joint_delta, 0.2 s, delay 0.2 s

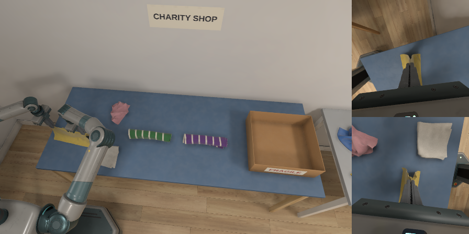R joints 115 22 -112 93 112 -78 -17, 627 -87 947, 0 0 -100, -99 15 0, 2. L joints 103 29 -96 88 101 -91 -39, 659 146 946, 0 0 -100, 99 -14 -1, 2. Torso joints 594. Base. Camera 3 -807 2245, 53 7 -85, 10 -99 -2

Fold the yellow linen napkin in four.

R548518507541533482610503 L519468526446518459389498 B500500500
